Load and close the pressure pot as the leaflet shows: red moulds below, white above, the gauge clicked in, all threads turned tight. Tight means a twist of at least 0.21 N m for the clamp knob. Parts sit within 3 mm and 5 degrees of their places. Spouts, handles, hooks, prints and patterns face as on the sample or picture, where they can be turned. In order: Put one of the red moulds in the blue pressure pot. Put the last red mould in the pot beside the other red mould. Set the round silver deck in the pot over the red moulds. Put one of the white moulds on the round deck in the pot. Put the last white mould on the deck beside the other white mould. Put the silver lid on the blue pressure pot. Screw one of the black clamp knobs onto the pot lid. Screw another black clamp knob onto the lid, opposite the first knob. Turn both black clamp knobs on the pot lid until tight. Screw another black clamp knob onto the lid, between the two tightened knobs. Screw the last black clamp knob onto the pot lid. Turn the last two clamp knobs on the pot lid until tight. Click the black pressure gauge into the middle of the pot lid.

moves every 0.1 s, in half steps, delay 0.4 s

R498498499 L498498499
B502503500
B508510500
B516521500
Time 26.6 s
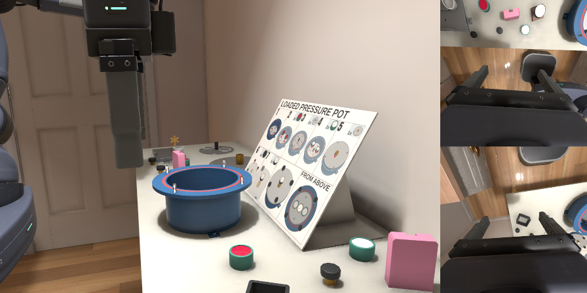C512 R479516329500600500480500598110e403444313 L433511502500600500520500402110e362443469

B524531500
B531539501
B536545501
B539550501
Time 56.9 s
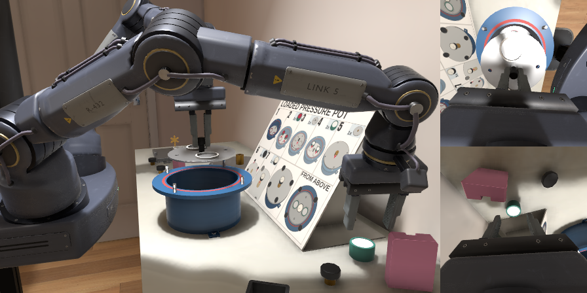C512 R561564381500596529400500500056e484491367 L488540433500600501401500486016e446458495

hold
L498496502
hold
hold
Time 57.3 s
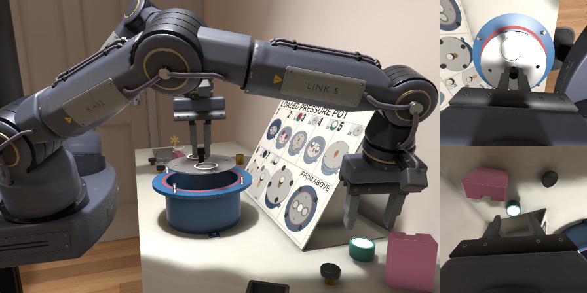C512 R561564381500596529400500500056e484491367 L488544431500600500400500491016e448459494

hold
hold
R497496505 L497498504
L497498505
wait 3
L498506502
L498520502
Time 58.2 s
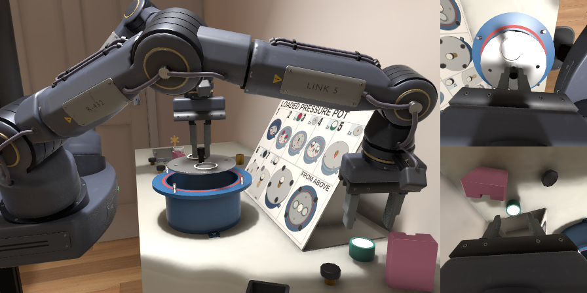C512 R561563381500596529400500500056e484491367 L488544431500600500400500491016e448459494

L498540502
L498556500
L498560500
L498550502
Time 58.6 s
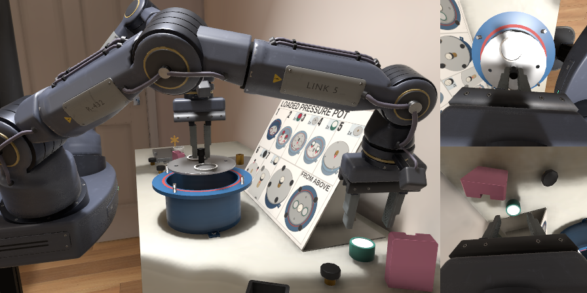C512 R561563381500596529400500500056e484491367 L488545432500600500400500491016e448459494

L497534504
L496522501
L496518501
L498516500
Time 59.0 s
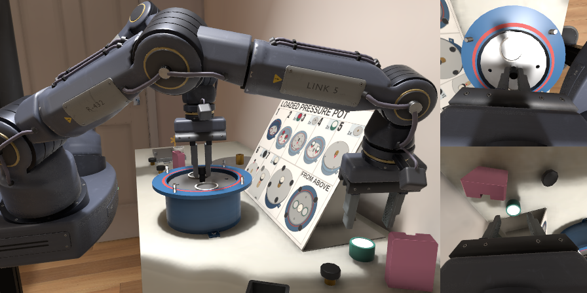C512 R561563381500596529400500500056e484491367 L488557431500600500400500491016e452463492

L498514502
L498512502
hold
hold
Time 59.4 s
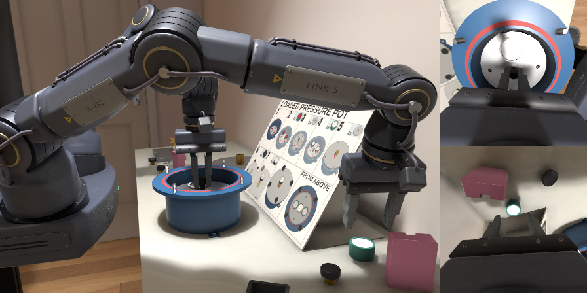C512 R561563381500596529400500500056e484491367 L488562432500600500400500491016e454465491

hold
L498502502500500500518
hold
hold
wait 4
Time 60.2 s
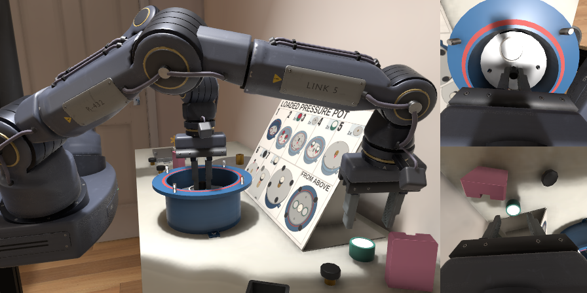C512 R561563381500596529400500500056e484491367 L488564431500600500400500491016e455466491

hold
hold
hold
L498488502500500500525
L498474502
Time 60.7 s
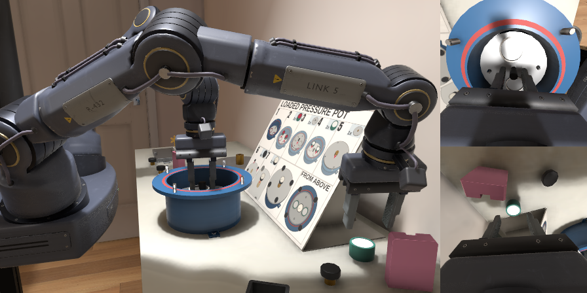C512 R561563381500596529400500500056e484491367 L488565432500600500400500491034e455466491

L498452502
L497432505
L487422524
L474424548500498500500
L460450575500496500500
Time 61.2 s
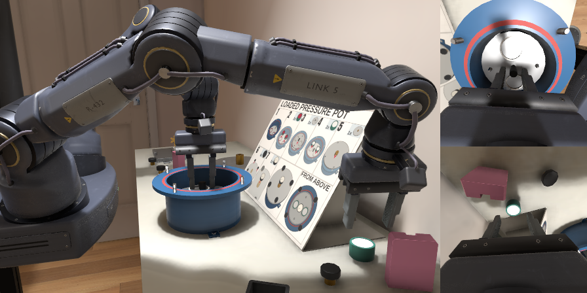C512 R561563381500596529400500500056e484491367 L488561432500600500400500491041e454465491

L453482590500496500500
L451508596500496500500
L450520596
L449524598500498500500
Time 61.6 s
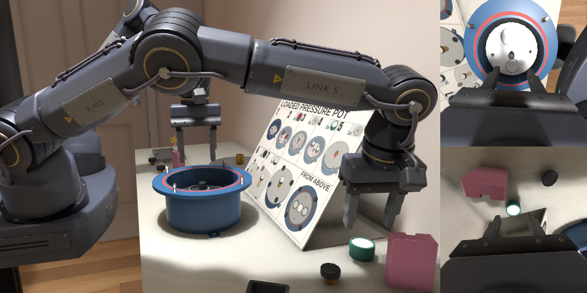C512 R561563381500596529400500500056e484491367 L485546438500600500400500490059e447458497

L450524596500496500500
L449526600
L449528598502496502500
L452528594
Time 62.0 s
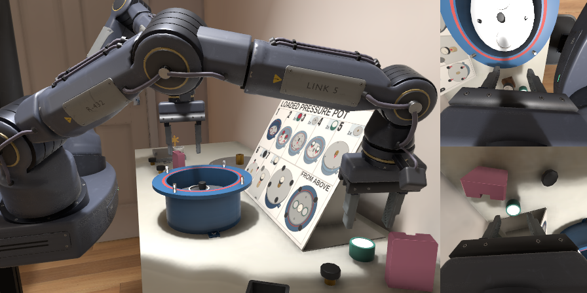C512 R561563381500596529400500500056e484491367 L475548458501600500401500488059e435451511

L452530592500496500500
L459532581
L467534563500496500500
L479530541
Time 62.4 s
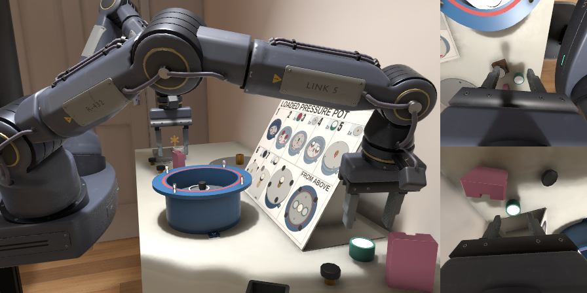C512 R561563381500596529400500500056e484491367 L465554478500600500401500485059e423448522

L490522518502496500500
L495512505
hold
hold
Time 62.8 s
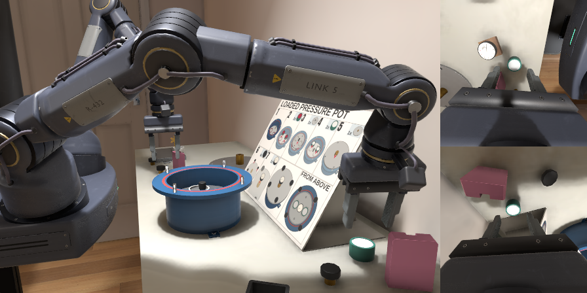C512 R561563382500596529400500500056e484491367 L457561493500600499402500483059e414447527

hold
hold
L498508502
L498518502
L498532500
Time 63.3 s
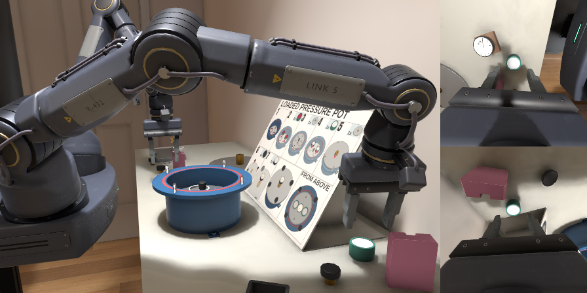C512 R561563382500596529400500500056e484491367 L456563494500600500402500481059e415447528

L498544500
L498548500
L498544502e545522501
L498530502
L498518500
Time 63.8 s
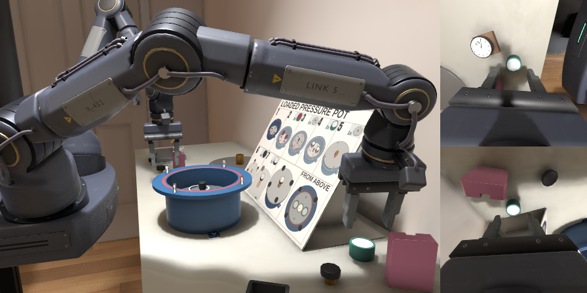C512 R561563382500596529400500500056e484491367 L457567494500600500402500481059e419448528

L500508500
hold
hold
L498498502
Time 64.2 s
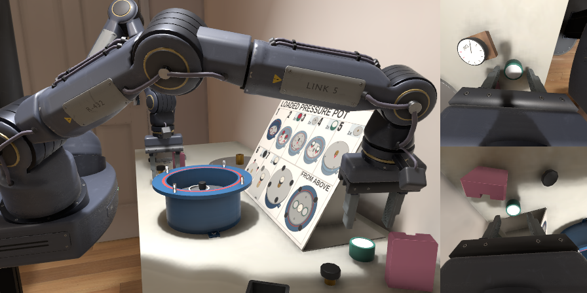C512 R561564382500596529400500500056e484491367 L456576494500600500402500481059e427452527

L498498502500500500474
hold
hold
hold
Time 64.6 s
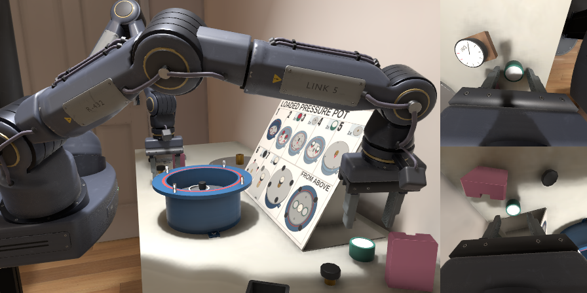C512 R561563382500596529400500500056e484491367 L457577494500600500402500481059e429453527

hold
hold
hold
hold
L498490500500500498490
